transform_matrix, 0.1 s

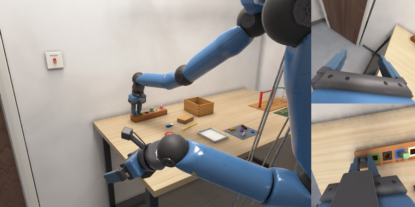R 644 -553 56, 19 -18 -97, -69 -73 0, 27. L 465 131 143, 76 -36 -54, -36 -93 12, 94. Base. Camera 224 672 530, 22 -92 -31, -97 -23 -2
right matrix: 0.704 -0.686 0.186 0.644 -0.662 -0.728 -0.177 -0.553 0.257 0.002 -0.966 0.056; gripper: 0.027
left matrix: 0.545 -0.359 0.758 0.465 -0.105 -0.926 -0.363 0.131 0.832 0.118 -0.542 0.143; gripper: 0.094
base: 0.000 0.000 0.000

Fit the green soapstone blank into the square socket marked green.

right matrix: 0.704 -0.686 0.185 0.644 -0.662 -0.727 -0.179 -0.553 0.258 0.003 -0.966 0.077
